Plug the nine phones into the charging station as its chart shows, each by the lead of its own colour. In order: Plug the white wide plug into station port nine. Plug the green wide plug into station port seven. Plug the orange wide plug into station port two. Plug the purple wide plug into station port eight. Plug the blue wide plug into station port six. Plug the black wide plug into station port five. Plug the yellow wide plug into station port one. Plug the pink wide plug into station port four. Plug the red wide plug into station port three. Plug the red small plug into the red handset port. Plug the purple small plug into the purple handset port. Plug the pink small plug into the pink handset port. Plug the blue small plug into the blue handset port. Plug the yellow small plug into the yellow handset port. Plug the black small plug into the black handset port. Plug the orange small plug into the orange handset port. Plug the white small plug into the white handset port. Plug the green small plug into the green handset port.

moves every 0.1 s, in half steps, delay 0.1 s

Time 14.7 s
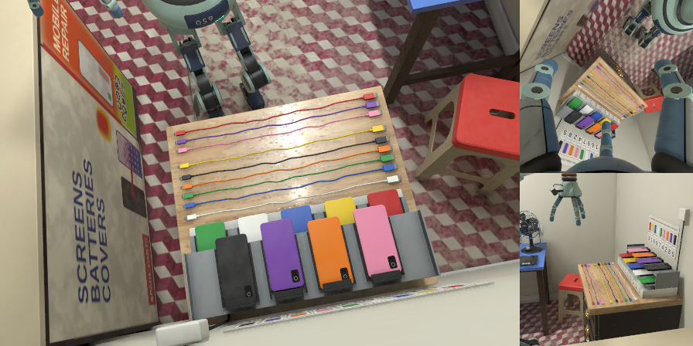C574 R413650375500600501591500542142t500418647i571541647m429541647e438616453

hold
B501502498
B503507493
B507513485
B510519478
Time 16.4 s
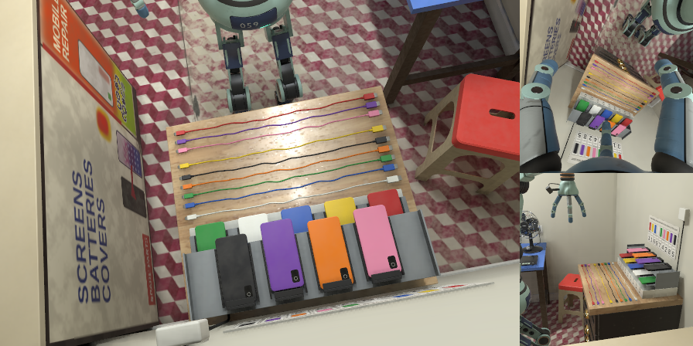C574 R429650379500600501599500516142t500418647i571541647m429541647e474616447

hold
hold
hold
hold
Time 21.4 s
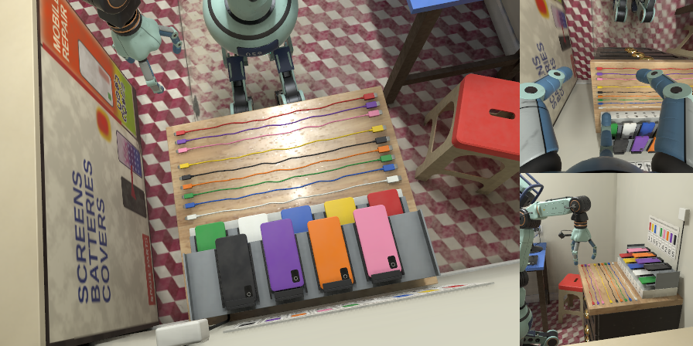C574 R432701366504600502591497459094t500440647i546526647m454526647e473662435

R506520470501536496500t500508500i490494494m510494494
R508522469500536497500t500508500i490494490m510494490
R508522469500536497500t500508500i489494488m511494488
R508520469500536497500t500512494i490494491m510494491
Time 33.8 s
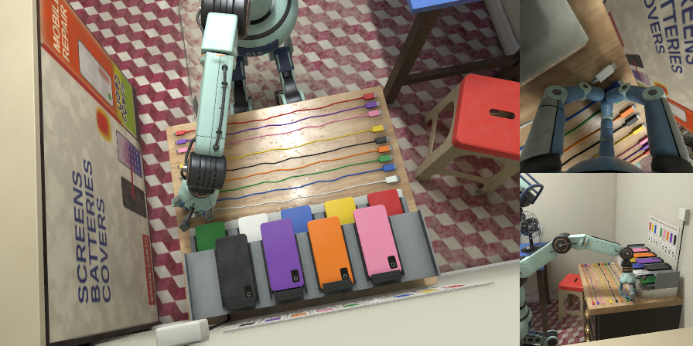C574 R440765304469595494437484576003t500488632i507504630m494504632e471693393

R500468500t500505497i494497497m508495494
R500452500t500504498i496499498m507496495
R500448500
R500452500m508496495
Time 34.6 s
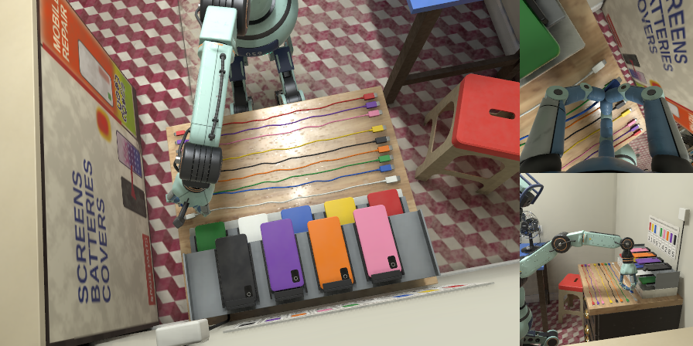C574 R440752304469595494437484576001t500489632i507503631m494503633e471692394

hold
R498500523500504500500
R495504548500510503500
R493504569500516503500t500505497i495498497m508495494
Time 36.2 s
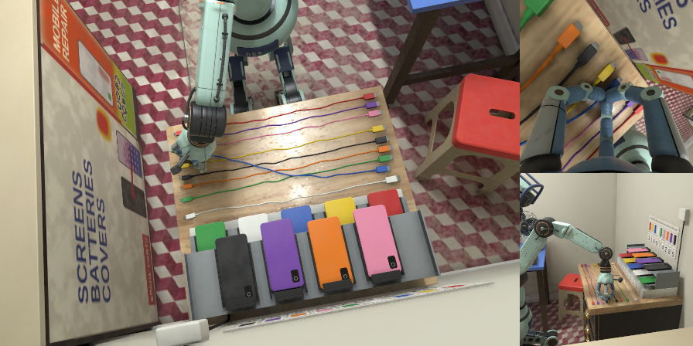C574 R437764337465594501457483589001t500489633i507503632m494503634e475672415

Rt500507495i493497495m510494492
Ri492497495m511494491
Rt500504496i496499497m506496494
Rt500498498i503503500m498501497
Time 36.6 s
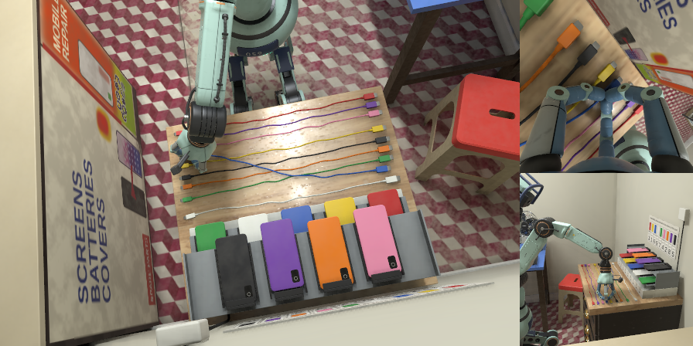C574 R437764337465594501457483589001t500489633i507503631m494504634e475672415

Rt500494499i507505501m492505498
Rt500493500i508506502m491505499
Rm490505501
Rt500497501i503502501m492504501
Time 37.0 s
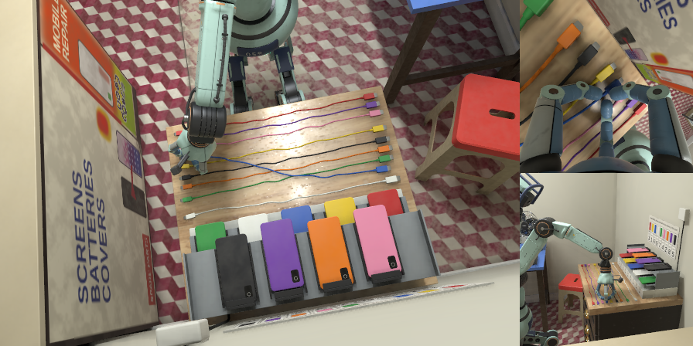C574 R437764337465594501457483589016t500483632i514508632m487508632e474672415

hold
hold
Rm498501502
Rm499500502
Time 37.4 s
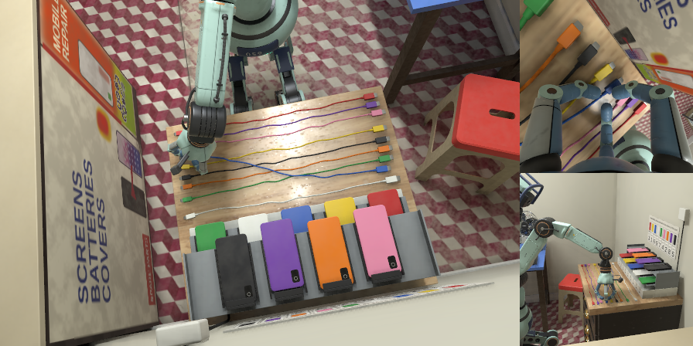C574 R437764337465594501457483589021t500482633i515509633m483510632e474672415

hold
Rm500499501
R500498500500498500500m500499500
R501480496500496500500t500503499i496498498m503498498
R501458488500490500500t500506497i492495495m508495495
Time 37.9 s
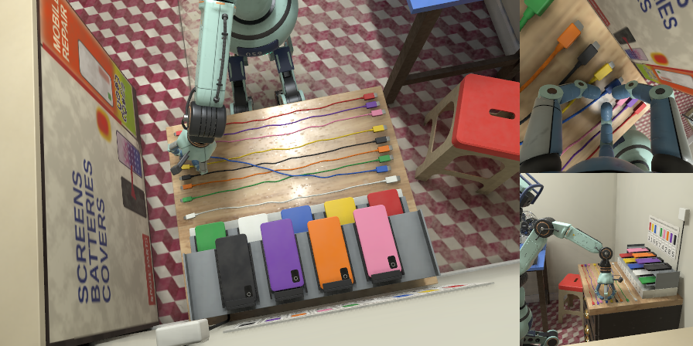C574 R437763336465594501456482588021t500482633i515509633m483510633e475672415

R503446475500478500500t500509495i488493492m512493492
R506446460500468500500t500500501i500500501m501500500
R508462447501466498500t500496503i506503504m496502504
R509482440501464498500t500495503
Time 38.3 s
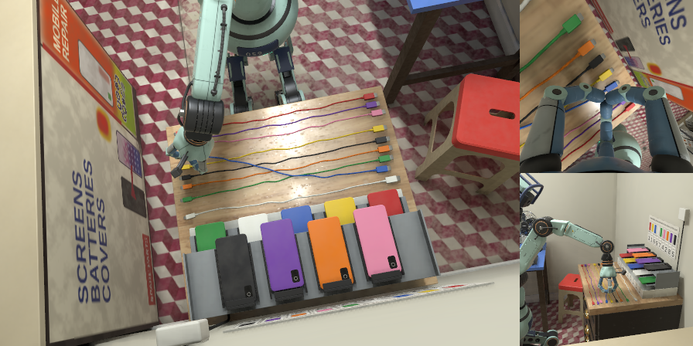C574 R438752329466594495441483579006t500488631i508505629m490506629e475672415

R510498434500464497500
R511506429500464497500
R511512427498464499500
R511514427498464499500
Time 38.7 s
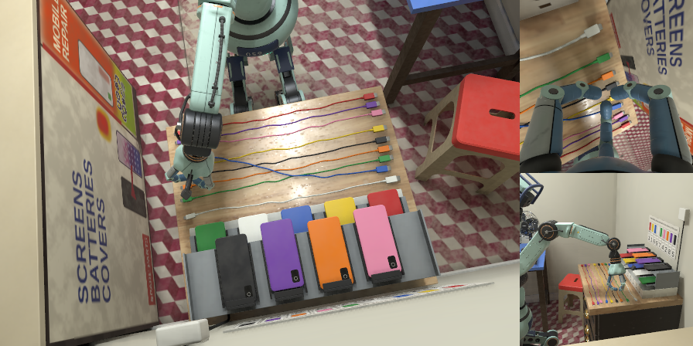C574 R440752314470595487421483559016t500484632i514508632m486508633e473679406

R510512434498466499500
R507512441500472500500
R504506466500484500500
R501502488498494499500
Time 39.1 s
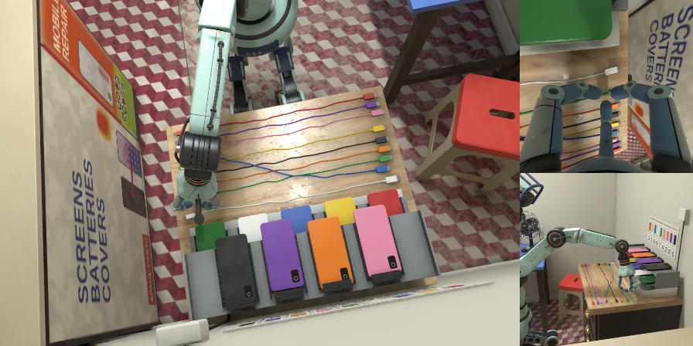C574 R442755300474595482410483540016t500484632i514508632m486508633e472687397

hold
hold
hold
R491516491
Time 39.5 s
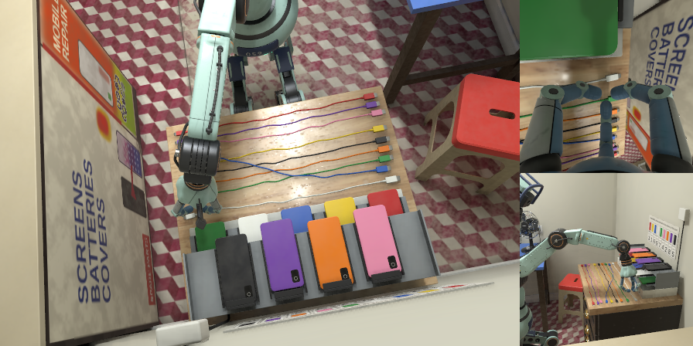C574 R442755300475595481409484539016t500484632i514508632m486508633e472687398

R484534484
R489542485
R497538490
R501528496
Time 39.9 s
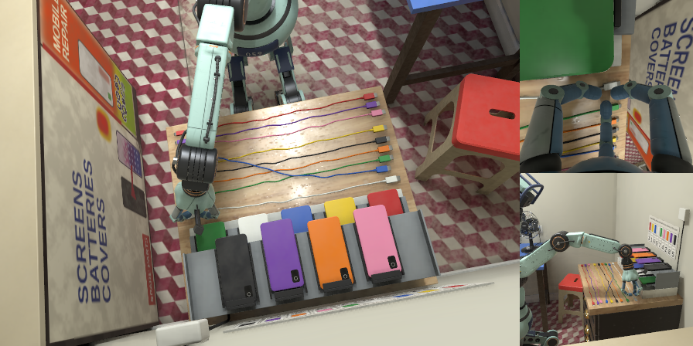C574 R440762297475595481409484539016t500484632i514508632m486508633e470691394

R501520498
R500512500
Rm499501501
hold
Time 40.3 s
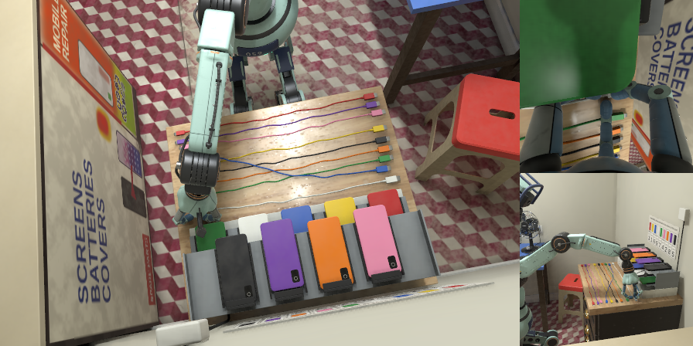C574 R441765297475595481409484539015t500484632i514508632m488507631e470692394

hold
Rt500504501i496498501m503499501
hold
Rt500505500m504498500
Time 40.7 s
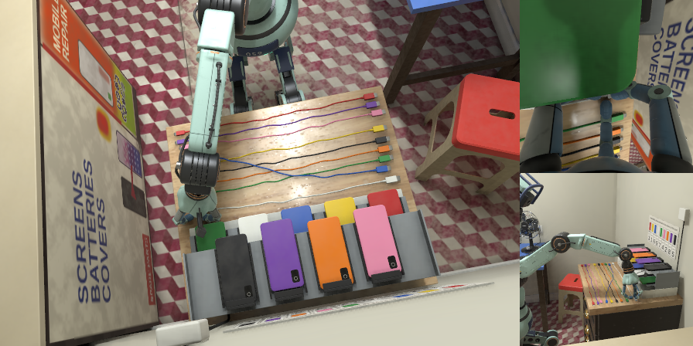C574 R440765297475595480409484539012t500486633i513507632m488507632e470692394

Rt500500499i496498500m504497500
Rt500500499i496498500m504497500
Ri496498500m500500499
Ri496498501m500501500
Ri496498501
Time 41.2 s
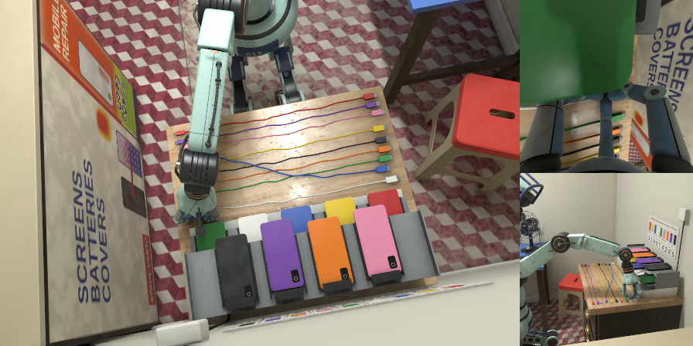C574 R440765297475595480409484539007t500486633i508505632m490505633e470692394

hold
Rt500502499i499499499m502499498
Rt500505497i496498497m506496496
Rt500507496i493496495m509495493
Rt500507496
R500504500m508495494
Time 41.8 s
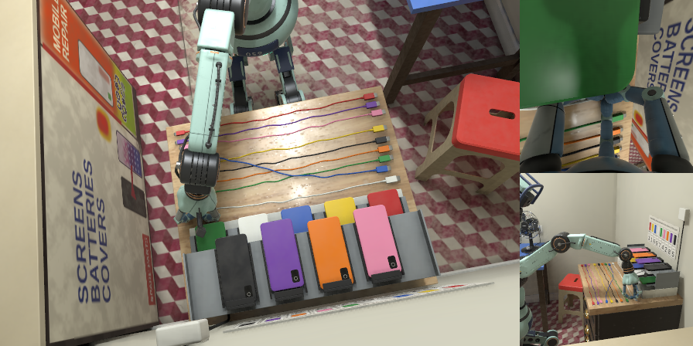C574 R440765297475595480409484539001t500489631i506503629m492504631e470692394

R500502500t500505497
R500490503500502500500
R500476507500508500500i494497497m509495494
R498470516500520500500t500503498i496499499m506497497
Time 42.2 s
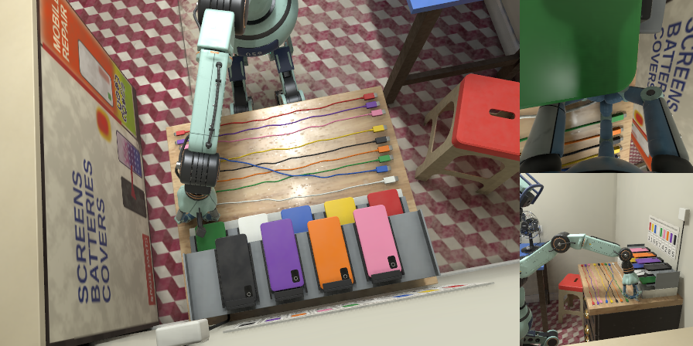C574 R440765297475595481409484540001t500490631i506502629m492504631e470691394

R498474523500532500500
R499478526500534500500t500504498m506497496
R497480525501532498500
R498488516503520500500
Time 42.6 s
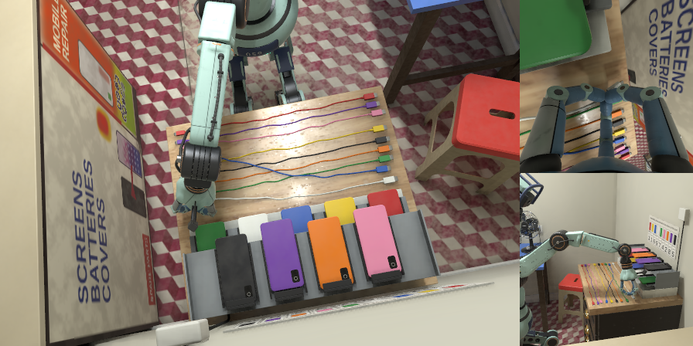C574 R440758303471595486421485560000t500490632i506502630m493504632e471688397

R499496504502506501500i496498498m507496496
hold
hold
Ri495498497
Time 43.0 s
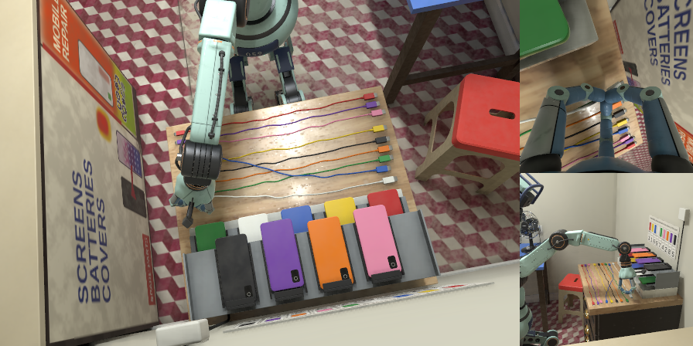C574 R440757304470595489425484564000t500490632i506502631m493504633e472688397

Rt500504497
R500504500
R506518499498506506500
R508532499496510509500
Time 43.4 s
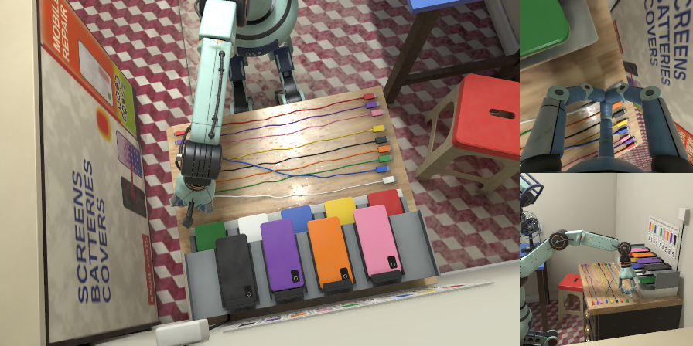C574 R440757304470595489425484564000t500490632i506502631m493504633e472689396

R508534499497508508500
R503524500
R500514500
hold
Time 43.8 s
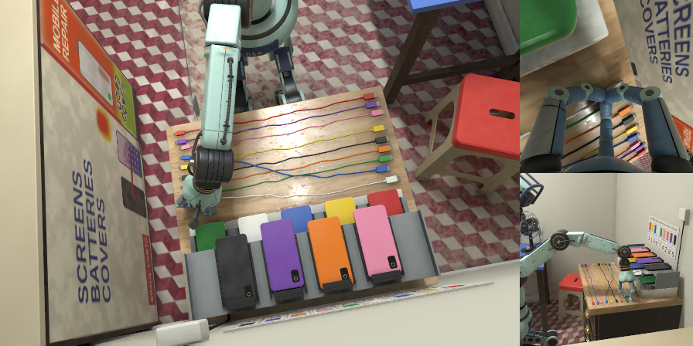C574 R441764304465593489429481568000t500490632i506502631m493503633e473689396

hold
Rm507497495
hold
Rt500502499i498500499m504499497
Rt500497500i504504501m498502499
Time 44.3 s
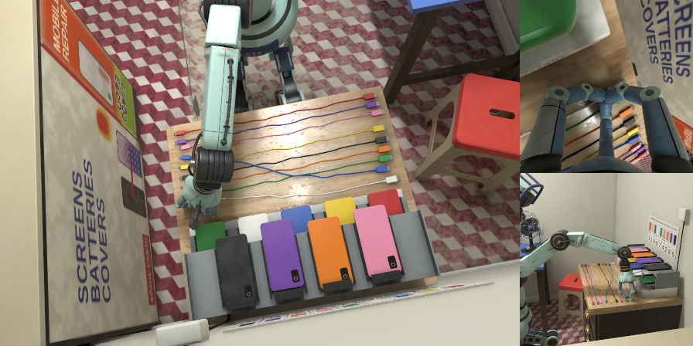C574 R441764304465593489429482568000t500490632i506502631m493503633e473689396

Rt500494501i508506502m493504500
hold
Ri505503501m495503501
hold
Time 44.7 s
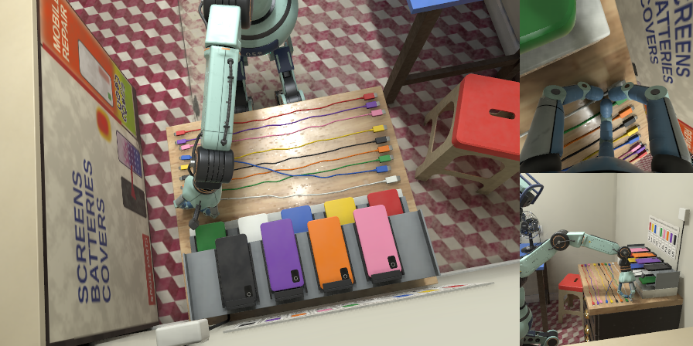C574 R441764304465593489429482568013t500485633i513507633m488507632e473689396

Rm498501500
Rm498501500
hold
hold
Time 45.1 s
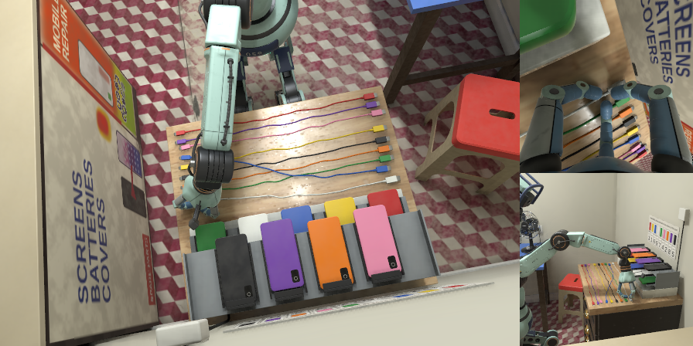C574 R441764304465593489429482568016t500484633i514508633m486508632e473689396

Rm499501501
R500498500
R506484502499496502500
R514466505499490502500
R526464509500478500500m500499500
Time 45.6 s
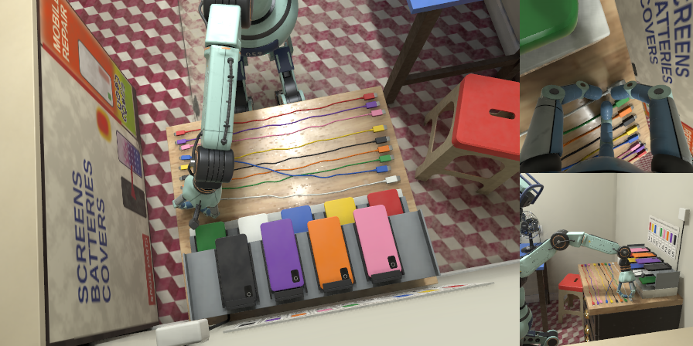C574 R441763304465593488428481567016t500484633i514508633m486509633e474689396

R535474513501468498500m501499500
R541478515501464498500
R544478514500464500500
R544478514500464500500
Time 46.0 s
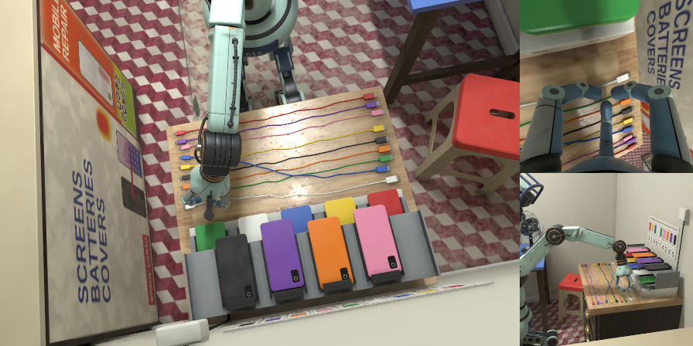C574 R450756306469593480414481547016t500484633i514508633m486508633e477680405

R544480514501462498500
R542482513501464498500
R543486511501464498500
R545490510500464500500
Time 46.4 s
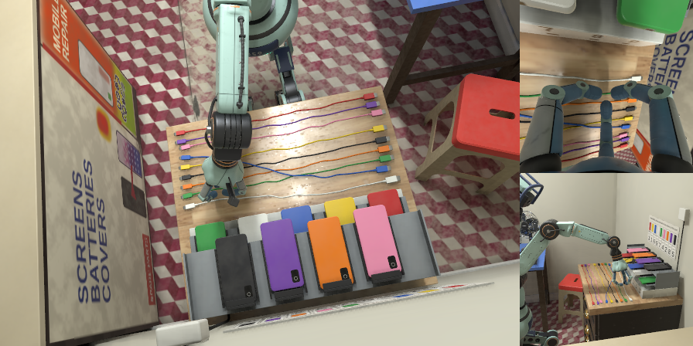C574 R459752309475593473405482525016t500484633i514508633m486508633e479675410

R546490508500464500500
R546492508501464498500
R546498508501464498500
R549500508500464500500
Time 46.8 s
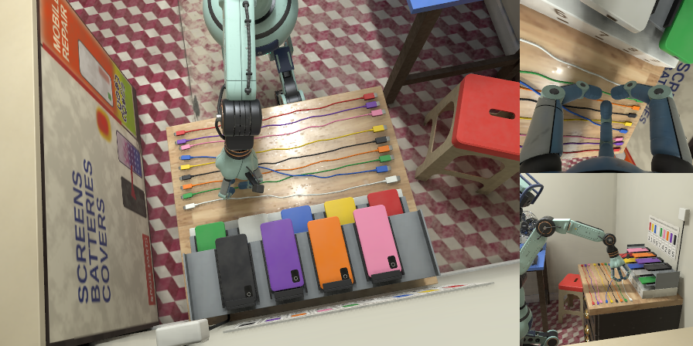C574 R470750311485593468402482494016t500484633i514508633m486508633e480671416

R550500506500464500500
R550502506503464500500
R548504505503462500500
R548504505501462498500
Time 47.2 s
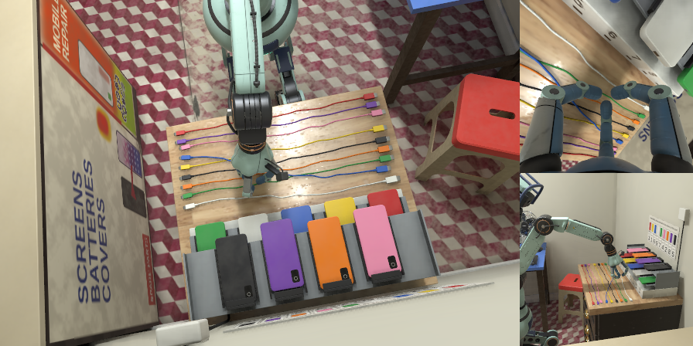C574 R482750312494594466408482467016t500484633i514508633m486508633e482670418

R550502506500464500500
R548502505500464500500
R548504505501464498500
R551504504501464498500
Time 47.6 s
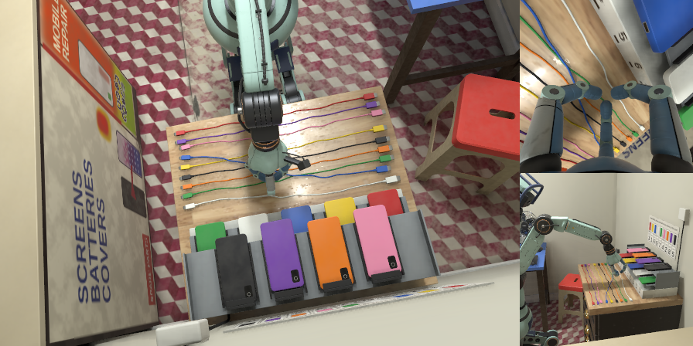C574 R493751313504594466421482442016t500484633i514508633m486508633e483670418

R549502503500464500500
R548502505500464500500
R548504505501464498500
R548504505501464498500
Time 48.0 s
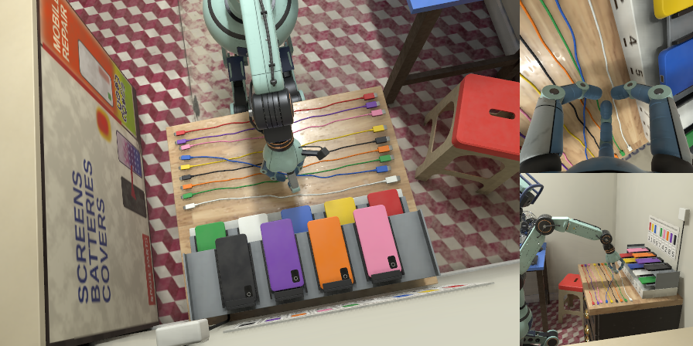C574 R504752314513594468440482422016t500484633i514508633m486508633e485671417

R550504506500464500500
R550502506500462500500
R548502505502462501500
R548504505502464501500
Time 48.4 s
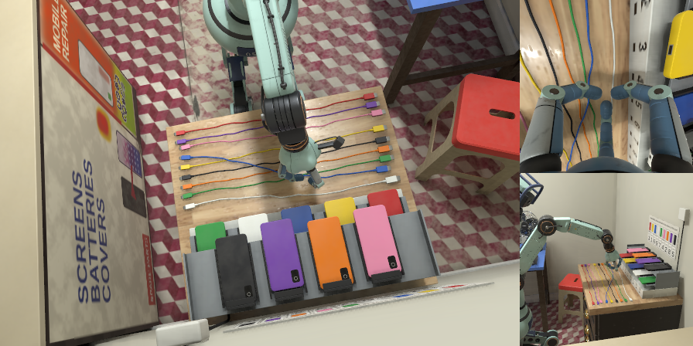C574 R514752315520594473461482410016t500484633i514508633m486508633e486672415

R550504506500464500500
R550502506500464500500
R550504506500464500500
R548504505500464500500
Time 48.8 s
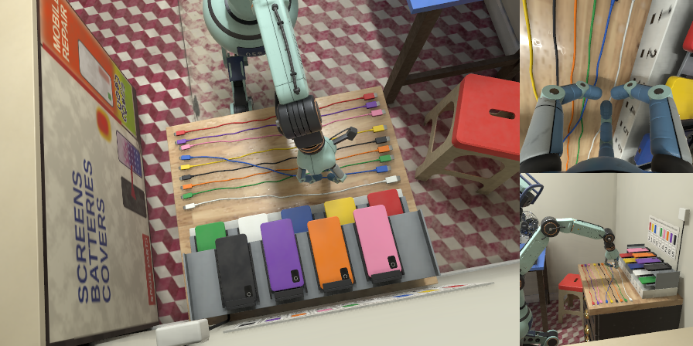C574 R525753317526595480488483402016t500484633i514508633m486508633e489675412

R548504505500464500500
R547504506500464500500
R550504506503464500500
R550502506502464501500
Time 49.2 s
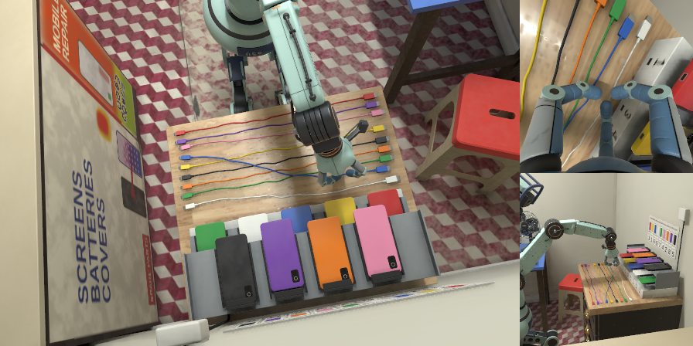C574 R537754318530595490519483403016t500484633i514508633m486508633e494681406

R550504506500464500500
R550504506500462500500
R550504506500462500500
R547504506500466500500
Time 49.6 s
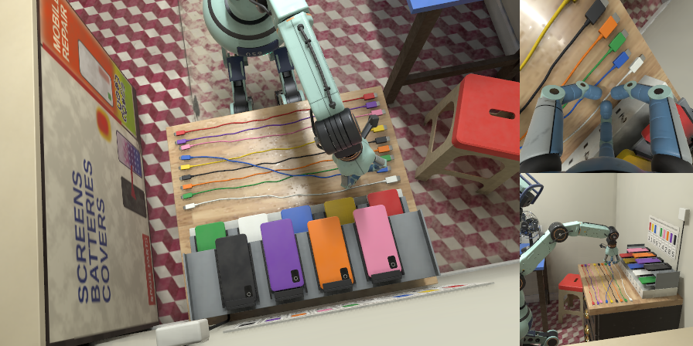C574 R547754320531595498542484411016t500484633i514508633m486508633e498685402

R543502506500468500500
R528502503500480500500
hold
hold
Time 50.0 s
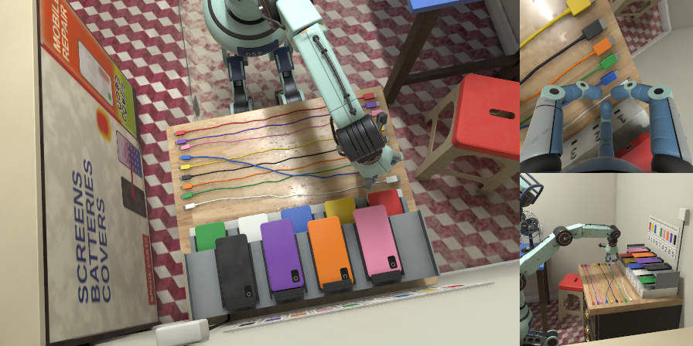C574 R556755321531595505561484423016t500484633i514508633m486508633e503692398

hold
hold
R502518501500496500500
R503536502500494500500
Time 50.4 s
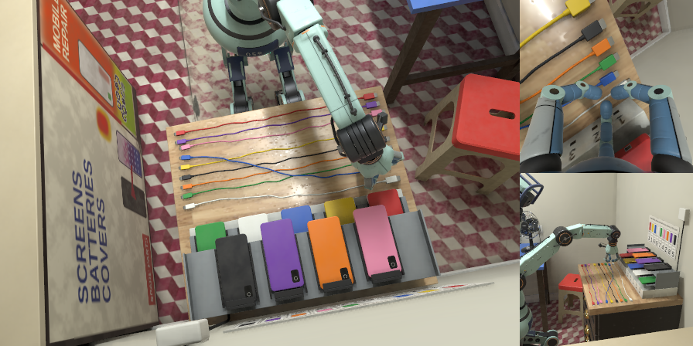C574 R556756321531595505561484423016t500484633i514508633m486508633e503692398

R504542505500494500500
R502536504500494500500
R500528503
R500520500
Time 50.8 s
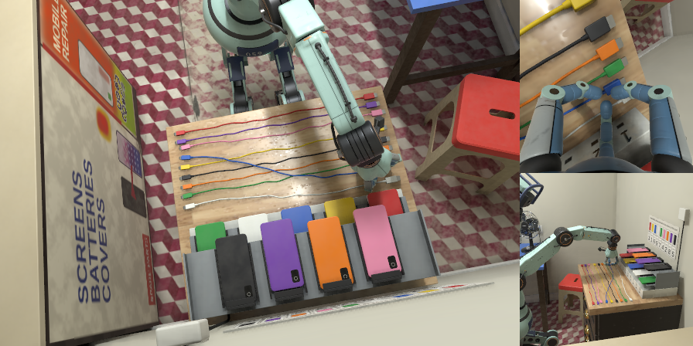C574 R557763322531595507565484425016t500484633i514508633m486508633e503693397

R500510500
hold
Rt500499500
hold
Rt500504500i496498501m504497500
hold
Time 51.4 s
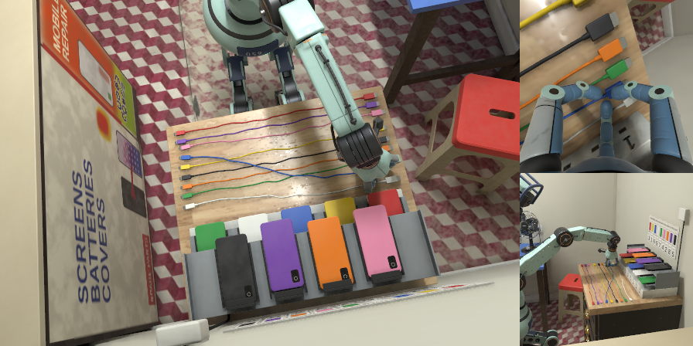C574 R557765322531595506565484426016t500484632i514508632m487508633e504694397

Rt500505501m504497500
R500510500t500504500i496498500m505497499
Rt500502500i496498500m501500499
Rt500499499
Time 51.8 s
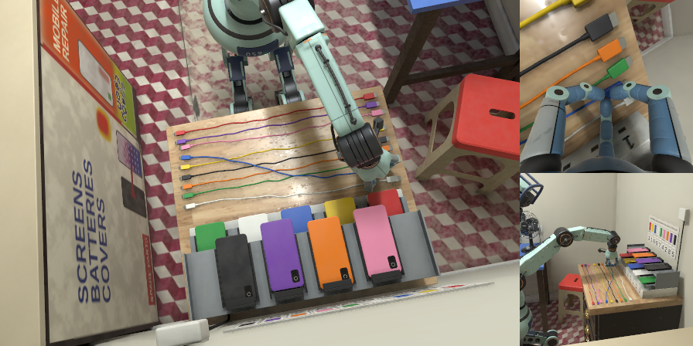C574 R557765322531595506565484426009t500489633i513507632m490506633e504694397

Ri496498500m500500499
Ri496498501
hold
Rt500501499i499500500m503499498
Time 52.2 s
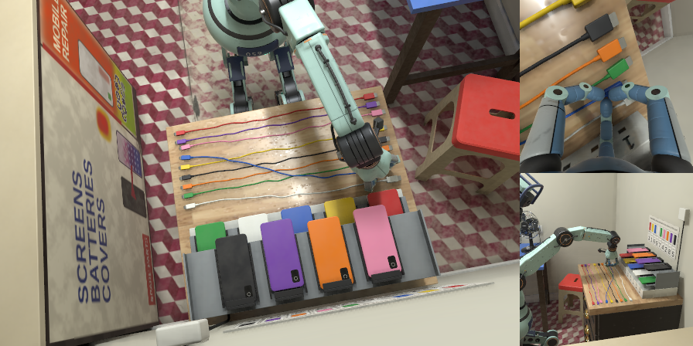C574 R557765322531595506565484426008t500488632i510506631m489506633e504694397

Rt500504498i496498498m506497496
Rt500507496i494496495m509495493
Ri493496496m509494493
hold
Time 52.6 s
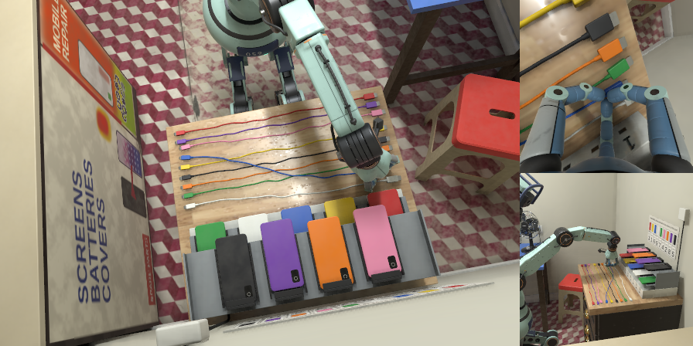C574 R556765322531595506565484426002t500491631i507504628m492505631e504694397

R500502500t500505497m507495495
R500496500
R500484500
R502466501t500504498i497498499m506495496
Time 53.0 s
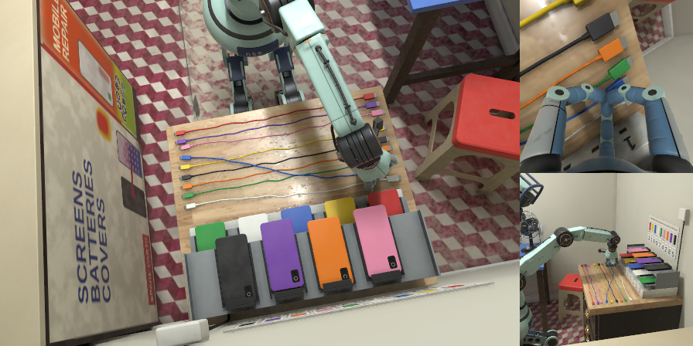C574 R556765322530595507565484426001t500491631i506503629m492505631e504694397

R502450501i498499499m505497497
R500446500
R500454500i497499499m505496497
R500472500
